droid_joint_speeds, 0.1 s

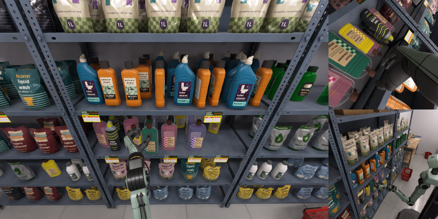R joints -18 5 131 -9 -44 -85, 660 113 1030, 90 -43 4, 43 90 0, 53, tips 20 20 149, 31 92 150, 8 92 150, -13 48 80. Torso joints 509. Base. Head 0 31. Camera 120 0 1513, 85 0 -52, 0 -100 0

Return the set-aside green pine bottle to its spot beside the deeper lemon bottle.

[-0.04, 0.02, -0.10, -0.20, 0.08, 0.15, 0.54, 0.000, 0.000, 0.000, 0.000, 0.000, 0.000, 0.000, 0.000, 0.000, 0.000, 0.000, 0.000, 0.000, 0.000, 0.000, 0.00, 0.00, 0.00]
